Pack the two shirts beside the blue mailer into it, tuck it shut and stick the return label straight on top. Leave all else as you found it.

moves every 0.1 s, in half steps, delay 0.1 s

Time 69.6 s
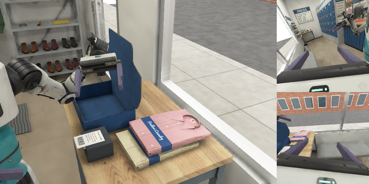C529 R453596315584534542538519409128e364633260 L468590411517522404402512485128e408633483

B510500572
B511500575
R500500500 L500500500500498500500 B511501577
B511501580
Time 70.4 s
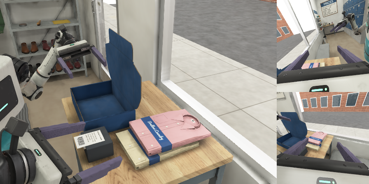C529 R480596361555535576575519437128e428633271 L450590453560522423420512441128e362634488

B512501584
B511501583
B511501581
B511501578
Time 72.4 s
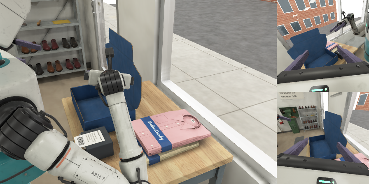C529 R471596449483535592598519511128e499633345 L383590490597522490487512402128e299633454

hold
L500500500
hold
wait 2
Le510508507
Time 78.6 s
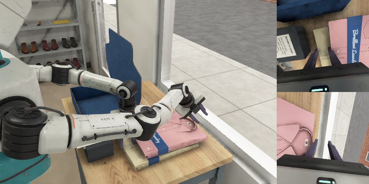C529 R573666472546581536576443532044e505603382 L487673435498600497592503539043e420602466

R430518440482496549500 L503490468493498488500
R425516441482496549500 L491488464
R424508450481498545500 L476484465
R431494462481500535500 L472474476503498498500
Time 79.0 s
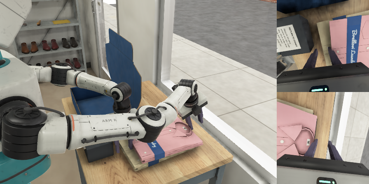C529 R564668461523593528587467538046e507601380 L483672426502600494592501539047e417604469

R439476476483500528500 L473460488506498501500
R450454480486500521500 L476442495
R457438477489504516500 L476428498502502499500
R451436465492510516500 L461428502502510499500
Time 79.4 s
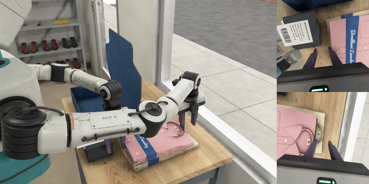C529 R554661456508598519591485539048e508596380 L475663422501600496592500539048e416600473

R438444452492514516500 L442438504503516500500
R426460438492524516500 L428454514503524500500
R417476427492532516500 L419468529504532499500
R415486421494540512500 L419478549504540499500e448468564
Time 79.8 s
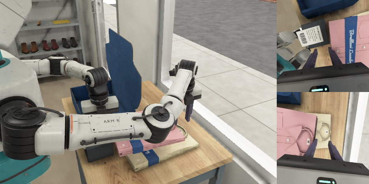C529 R542650445501599514597495525048e514596365 L461652423501600497597500525048e410597482

R415490424494546509500 L424484562504546499500e438466567
R415494431495548506500e503520435 L434488572503548500500
R416494443495548506500 L444490582503548500500
R417496463496548505500 L460492596504548499500
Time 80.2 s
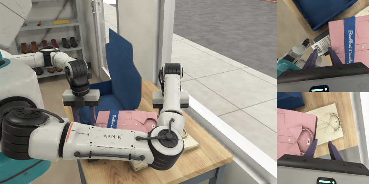C529 R526648430503599511599498490048e515600348 L444649437500600499600500491049e394593496

R418498482496546505500 L474494605504548499500
R416500498498544507500 L485496612502546499500
R413500508499544506500e501494522 L493496616500546497500
R411498512499544506500e503482530 L497496618502546496500
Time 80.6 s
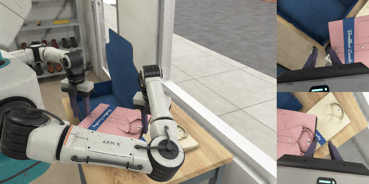C529 R510648425506599508590498456048e515601348 L437649460499600500590501457048e376591505

R412496516501544504500e502482536 L498494617502546496500
R417498523501542504500e499486548 L497494618502544496500
R423498534501538504500e496484561 L494496618502540499500
R430498550501532504500e493476570 L492498619502532499500
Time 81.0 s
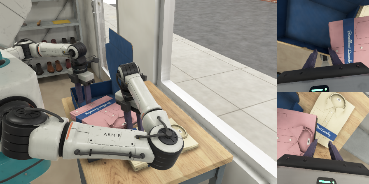C529 R491648430508600506569499427050e515597358 L435648489500600500569500427050e363590508

R438498564501526502500e486472584 L492498622502526499500
R445498580501522502500e476484591 L492496622503522498500
R448498590501518502500e465492597 L491496620502520499500
R450500593501516502500e457496595 L491496620500518497500
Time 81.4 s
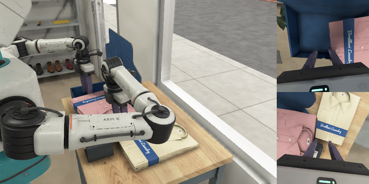C529 R480648444508600504556499417050e509593379 L434648511501600501557500418050e358588508

R450498593503516500500 L489498618500516497500
R450498590503514500500 L491496614502516499500
R454498582503514500500 L493496606502516499500
R467500563503510500500 L495496579502512499500
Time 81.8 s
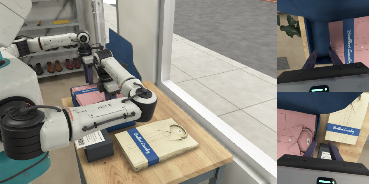C529 R468648465508600503545499410050e497592398 L431649539501600500545499411050e362587508

R479498541503506500500 L496496551
R489498521 L499496526502504499500
R496498508 L503496510
R500500503503500500500
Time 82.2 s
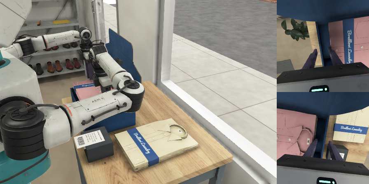C529 R465648471508600503542499409050e493591402 L430649547501600500542499409050e366586508

L502496499502500499500
hold
hold
R498520501 L503518498
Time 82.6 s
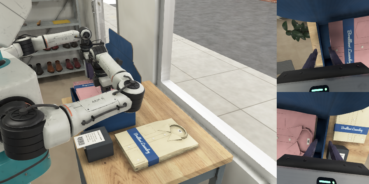C529 R465648471508600503542500409049e493591402 L430648547502600501542500409050e365586508

R501542502 L504542499
R501566502 L504568499
R501582502 L503582498
R500586500 L503586498
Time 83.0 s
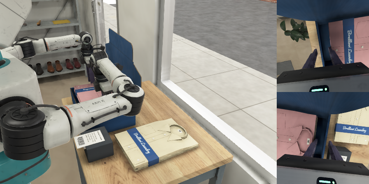C529 R466659471508600503542500409049e493598401 L431659547502600501542500409050e366592507

R500580500 L502580499
R502564496 L498566501
R504546489 L496548508
R510524477 L490526520
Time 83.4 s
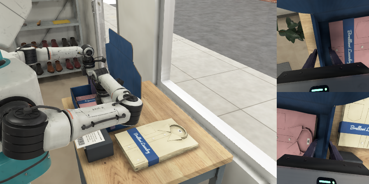C529 R466675471508600503542500409050e492605399 L431675548502600500542500409050e368598506

R513506470 L488508527
R514486472 L489488526
R510464480 L492464519
R506432491 L494432509
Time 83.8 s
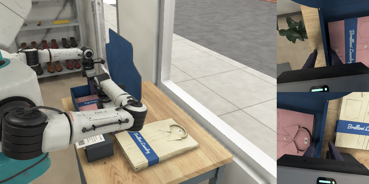C529 R469675465508600504542500409050e497604395 L429675553502600500542499409050e369597506

R502408496 L497408502
R504402492 L500402493
R510410483497498500500 L501410479501498502500
R523432465497494500500 L503432455498492501500
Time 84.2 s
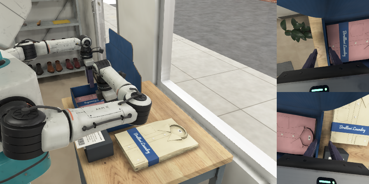C529 R470653463508600504542500409050e500595394 L428654552502600501542500409050e365588508

R535456446500490500500 L505454431498490501500
R546476428500488500500 L505474408498488501500
R551488419498486501500 L505488394500486500500
R553494415498484501500 L505494388498484501500
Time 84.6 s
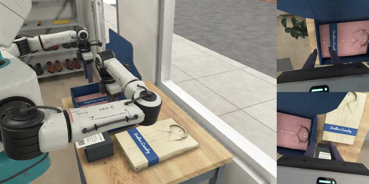C529 R479646448508600505550501414050e509592380 L429646533502600502550501414050e357587508

R555494413498484501500 L508496388497484500500
R555494413497484500500 L508494388497484500500
R554494419499484498500 L507494387497482500500e503494500
R559494435500480500500 L507496387496478501500e510496500
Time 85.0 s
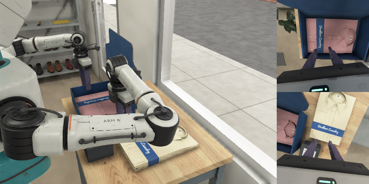C529 R490645432507600506560500420050e516592358 L431645512502600502559501420050e355587509

R565494453500474500500 L508496388497474502500
R569494475499470498500 L508496388497470502500
R573496490500466497500 L508496388497466500500
R576494500502462499500 L508496388497462500500
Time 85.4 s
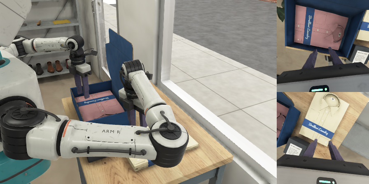C529 R506644423506599508577501436050e517590345 L432644485501600502577500436050e361587508

R575494503502462499500 L508496388498460501500
R575496506503462498500 L508496388498460501500
R578496506503460498500 L508496388496462501500
R576494505502460496500 L508496388496462501500
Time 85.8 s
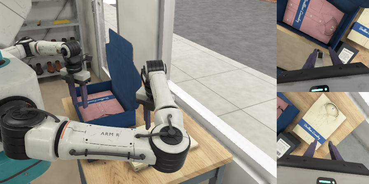C529 R523643424503599511592501461050e517589343 L434643460500600501592500461050e375588505

R574496509504460495500 L511496392498460501500
R574502524503460490500 L522502403498460501500
R570506542504462485500 L536510418497460500500
R564514567505462476500 L556518438497460500500
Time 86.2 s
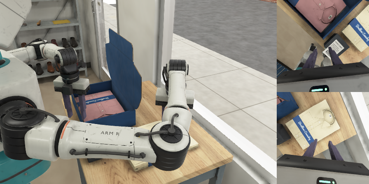C529 R537643428504599514599497487050e517589348 L438643441500600501599500486050e393588497

R561518584506462468500 L571524451499462498500
R560520595506462465500 L577526459499462498500
R559522601508462464500 L581528461499462498500
R559522604508462464500 L583530464499462498500
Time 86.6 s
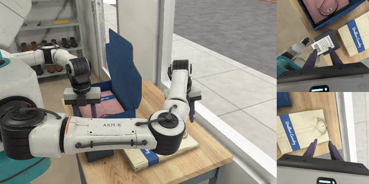C529 R550647446520596521596476514050e515590362 L453648430500600500599500516050e407590486

R557522602508464464500 L582530466499462498500
R555524596509466466500 L576534468499464498500
R551530587507468470500 L568540474500468497500
R539534561505480481500 L543544487500480497500
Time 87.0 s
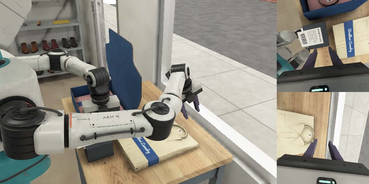C529 R564653469537586534578451539050e510593376 L471657422499600500590501545050e417593473

R527532535504490489500 L519542498500492497500
R512520516 L507526502
R503508508 L503512500499498498500
hold
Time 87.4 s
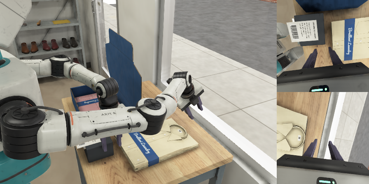C529 R568657473539584538574447541050e508596381 L474663421500600500588500548050e418596472

L500500503500500500500
hold
hold
R499516498 L501516502
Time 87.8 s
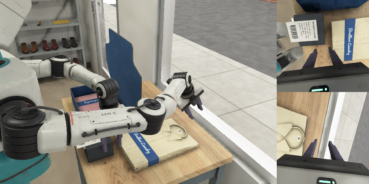C529 R568657474539584538574447541050e508596381 L474663421500600500588500548050e418596472

R497536500498500501500 L504534502
R497556500 L506554501
R494566499500500503500 L506564501
R491560494498500504500 L505558504
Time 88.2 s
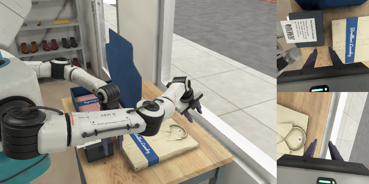C529 R567666473538585537575448542050e506600383 L474672422500600500588501548050e417601470

R483546490496500508500 L506542505
R473528488492500513500 L509524506499500498500
R465516481490500517500 L512510506498500497500
R460510477489500521500 L512502506
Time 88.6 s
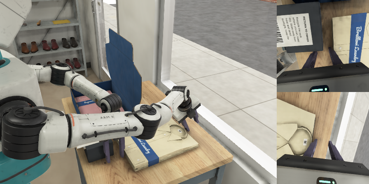C529 R563675471531589533579457543048e504602384 L476679422500600498588501548049e417604469

R455510477487500522500 L517500512
R449506476485498524500 L522494516499498496500
R449498476485496524500 L525484519
R454476479489496521500 L526460521501496494500
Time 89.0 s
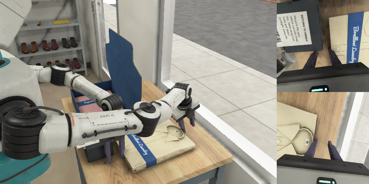C529 R557675467519595526584471545045e504600386 L476679421499600496588503547045e417604469

R462452483490498517500 L526436521
R471432485491498514500 L522414519
R471418485491498514500 L513404518504498495500
R462424473490502517500 L492410513502504496500
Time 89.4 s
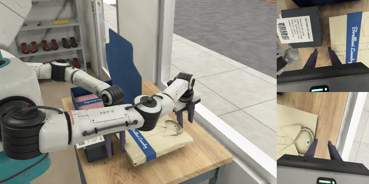C529 R554663465513597522586478545046e505593386 L477666422500600496588502547046e418597471

R449438459490508520500 L467426510502510496500
R434460440489516521500 L443446511503518498500
R423476425489524521500 L425464514503524498500
R421488419489532518500 L422476526503532498500
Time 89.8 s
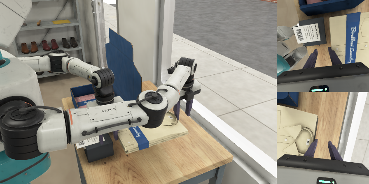C529 R545651455503599516593491537047e512590374 L466652422500600497593501537048e413592480

R426490418491536514500 L430482540504538499500
R430492418493540510500 L439486552506542501500
R430494418496544508500 L445490557504544499500
R429494423496544505500 L449492561504544499500
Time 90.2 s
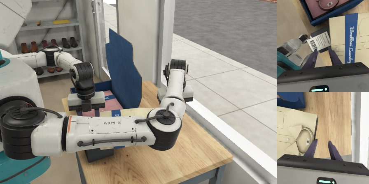C529 R531649436502599512600497503048e516592354 L448649432500600499600500504048e402591491

R429496433495544506500 L454492568504544499500
R429496456496542508500 L466492578502544499500
R427498480498542507500 L478494590502542499500
R425498497498540504500 L486496601502542499500
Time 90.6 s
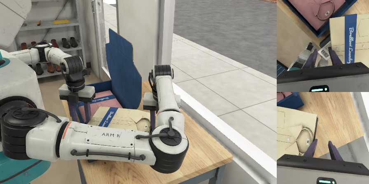C529 R519648426504599510597499474048e516593345 L440649446500600500597500475049e386590501

R422498506498538504500 L494496608502542499500
R418498512499538506500 L499496608502540496500
R418498514501540504500 L500496606502540496500
R418498514501538504500 L499496604502540496500
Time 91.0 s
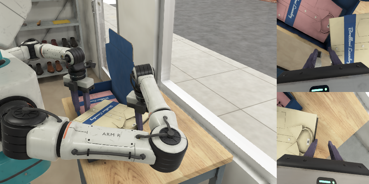C529 R505648426507600507584498446048e516594350 L436649469500600500585501447048e370589506

R422498516501538504500 L497496605502540496500
R428498527501534504500 L497496608500536497500
R436498541502530503500 L494496608502532499500
R445498560501524502500e485494576 L492496609502524499500
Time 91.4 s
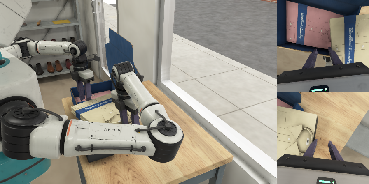C529 R489648431507600505566499425050e514596362 L435649492501600500566500425050e361588508

R451498575501518502500e481474585 L492496609502518499500
R453498583501516502500e474474588 L492498609502516499500
R454498585501514502500e464492588 L491498607502516499500
R454498585501514502500e459498581 L491498607502516499500
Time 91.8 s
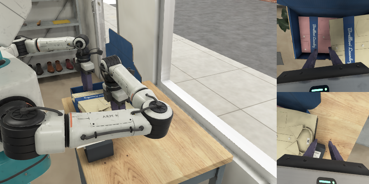C529 R477648449508600503553499415049e508592382 L433649518501600500554500416050e358587508

R454498585503514500500 L493496606500514497500
R456498581503512500500 L495498602502514499500
R458498574503512500500 L495496592502514499500
R470500556504510499500 L495496569502510499500
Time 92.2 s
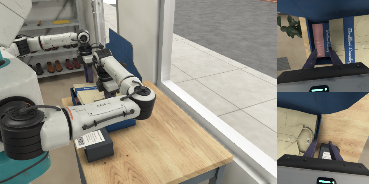C529 R468648466508600502544498410050e497591398 L431649540501600500544500410050e363586508

R482500536504506499500 L498496544502506499500
R492498519 L501496522
L503496508
hold
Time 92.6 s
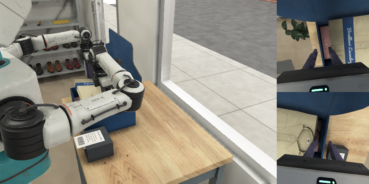C529 R465648471508600503541499409049e493590402 L430648547501600500542500409050e366586508

R498498501
hold
hold
R501514502501498502500 L499514496
R501532502501496502500 L495532494499496498500
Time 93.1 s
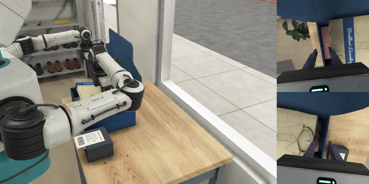C529 R466650471508600503542500409049e493591402 L430651547501600501542500409050e365586508

R501556502500494500500 L494554492
R501572502 L495570494500498500500
R501576502 L499574496500498500500
R500566500 L502566496
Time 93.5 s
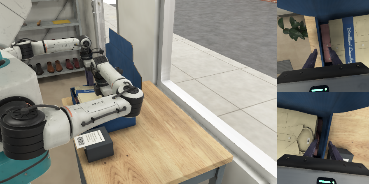C529 R466665472508600503544499410049e492598401 L429665546501600501544500410050e363592507

R500546500 L502548496
R498530501 L502530496
L505514496
R498504501
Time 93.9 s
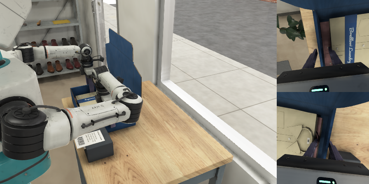C529 R466671471508600503544499410049e492601401 L428671547501600501545501411049e364595507

hold
R497500502
hold
R497498502501500502460 L506500495499500498460
R499498496501500502460 L508498501499502498460
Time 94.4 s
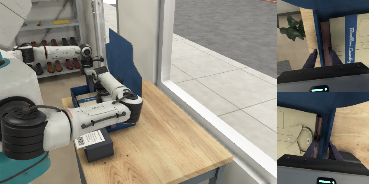C529 R466671471508600503544499410049e492602401 L429671547501600501545501410050e364595507

R502496489501502502460 L509496508499504498460
R505496486500504500460 L508496514500504500500
R504498489500504500500 L505496514500504500462
hold
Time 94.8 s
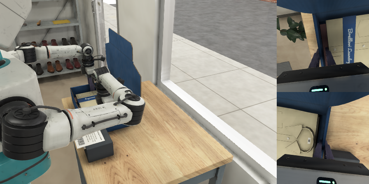C529 R467671469508600504541500409010e494602399 L430671549501600501542500409010e367595506

R500498500 L503498500
R502498503 L504498502
R509498506500498500500 L508498504500498500500
R528498517500494500500 L517498510500494500500
